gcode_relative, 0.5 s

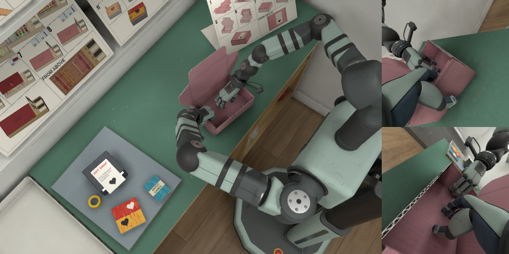R 477 -92 815, 1 0 -100, 33 94 0, 33, tips 12 16 104, 16 62 105, 3 62 105, -11 62 102. L 498 29 819, 11 -3 -99, 22 98 -1, 23, tips 15 -21 104, 18 -56 105, 4 -56 104, -11 -55 102. Base. Camera 138 498 2119, 28 -29 -92, -78 -62 -4

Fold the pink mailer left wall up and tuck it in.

T1 G91 G1 X0.0 Y0.0 Z0.0 A0.0 B0.0 C0.0 S12.9
T1 M100 (thumb) 1.8 18.5 -3.1
T1 M100 (index) 0.2 -18.1 -2.0
T1 M100 (middle) 0.1 -6.1 -2.0
T2 G91 G1 X4.5 Y1.2 Z0.1 A-0.7 B-2.9 C0.8 S0.0
T2 M100 (thumb) 0.0 -5.2 -3.0
T2 M100 (index) 0.4 4.1 -2.1
T2 M100 (middle) -0.1 1.9 -0.7
T2 M100 (ring) 0.9 2.6 -0.8
